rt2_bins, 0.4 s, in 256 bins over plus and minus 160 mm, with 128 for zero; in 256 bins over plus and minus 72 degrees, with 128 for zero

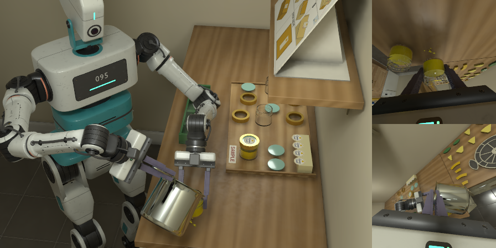R 630 -70 301, 21 68 -70, 20 -73 -65, 6. L 595 41 80, 52 -48 -71, 67 74 0, 66. Base. Camera 1497 -656 1290, -63 47 -61, 61 80 -1

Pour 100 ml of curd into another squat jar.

0 128 128 128 128 128 128 255 125 141 129 128 128 128 143 128 128 128
